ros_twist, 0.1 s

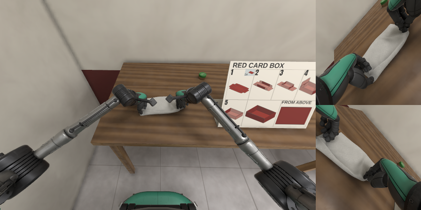R 538 -115 828, 0 -2 -100, 98 20 -1, 0, tips 13 56 118, 22 50 126, 2 50 125, -13 47 122, -28 49 109. L 528 80 821, -1 1 -100, -97 26 1, 21, tips 15 -29 124, 21 -65 125, 4 -65 125, -12 -66 121, -28 -68 109. Base. Head 0 42. Camera 132 0 1306, 66 0 -75, 0 -100 0

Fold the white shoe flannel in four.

right_twist: {linear: {x: 0.000, y: 0.000, z: 0.000}, angular: {x: 0.00, y: 0.00, z: 0.00}}
right_gripper: {position: 0.000}
right_thumb: {thumb_x: 0.000, thumb_y: 0.000, thumb_z: 0.000}
right_index: {index_x: 0.000, index_y: 0.000, index_z: 0.000}
right_middle: {middle_x: 0.000, middle_y: 0.000, middle_z: 0.000}
right_ring: {ring_x: 0.000, ring_y: 0.000, ring_z: 0.000}
right_little: {little_x: 0.000, little_y: 0.000, little_z: 0.000}
left_twist: {linear: {x: 0.000, y: 0.000, z: 0.000}, angular: {x: 0.00, y: 0.00, z: 0.00}}
left_gripper: {position: 0.022}
left_thumb: {thumb_x: 0.000, thumb_y: 0.000, thumb_z: 0.000}
left_index: {index_x: 0.000, index_y: 0.000, index_z: 0.000}
left_middle: {middle_x: 0.000, middle_y: 0.000, middle_z: 0.000}
left_ring: {ring_x: 0.000, ring_y: 0.000, ring_z: 0.000}
left_little: {little_x: 0.000, little_y: 0.000, little_z: 0.000}
cmd_vel: {linear: {x: 0.000, y: 0.000}, angular: {z: 0.00}}
head: {pan: 0.00, tilt: 0.00}
